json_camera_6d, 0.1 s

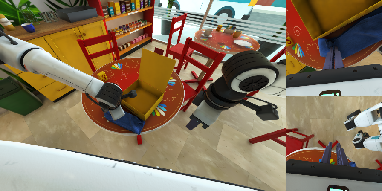R 195 117 384, 0 62 78, -73 53 -43, 17. L -161 80 527, -23 31 92, 50 85 -16, 4. Base. Head 9 52. Camera 1252, 0 -62 -78
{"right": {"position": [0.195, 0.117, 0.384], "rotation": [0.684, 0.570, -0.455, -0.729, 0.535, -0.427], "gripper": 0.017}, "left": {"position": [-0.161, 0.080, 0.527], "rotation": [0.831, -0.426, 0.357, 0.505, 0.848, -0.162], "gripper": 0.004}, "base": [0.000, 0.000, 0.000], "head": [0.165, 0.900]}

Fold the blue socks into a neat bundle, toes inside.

{"right": {"position": [0.195, 0.117, 0.384], "rotation": [0.684, 0.570, -0.454, -0.729, 0.535, -0.427], "gripper": 0.017}, "left": {"position": [-0.159, 0.088, 0.532], "rotation": [0.820, -0.445, 0.361, 0.519, 0.843, -0.139], "gripper": 0.001}, "base": [0.000, 0.000, 0.000], "head": [0.163, 0.900]}
